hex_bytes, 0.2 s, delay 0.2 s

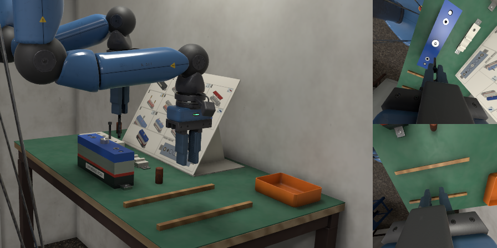R 16 305 1053, 0 100 0, 81 0 59, 23. L -163 226 1216, 0 100 1, 61 -1 79, 12. Base. Camera 415, 1 21 98, 100 -4 0

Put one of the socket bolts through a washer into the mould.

800800800800800800C177FB7F683E800800800FFF800800800
